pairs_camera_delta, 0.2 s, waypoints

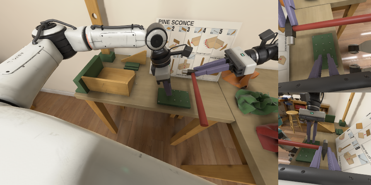R 275 -100 445, -85 19 49, 17 -78 61, 21. L 146 -8 461, 37 62 69, -19 78 -60, 19. Base. Head 20 52. Camera 415, 0 -62 -79

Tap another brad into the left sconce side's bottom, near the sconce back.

R: position x=+0 y=+0 z=+0 rotation rx=-0.4 ry=-0.2 rz=+0.2 grip=-20 | L: position x=+0 y=+8 z=+10 | head pan=-0.1 tilt=+0.0
